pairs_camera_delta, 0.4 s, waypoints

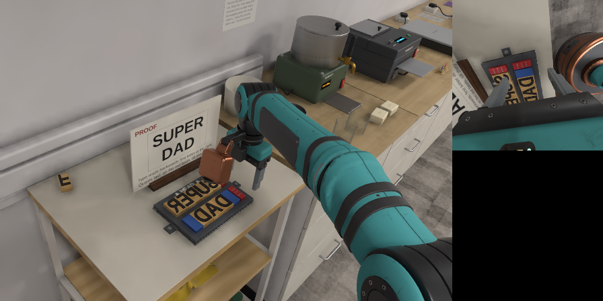R 43 65 1003, -11 78 61, 73 48 -49, 80. Camera 759, 11 -78 -61

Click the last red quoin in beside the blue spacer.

position x=+14 y=-22 z=-57 rotation rx=-0.1 ry=+0.0 rz=+0.0
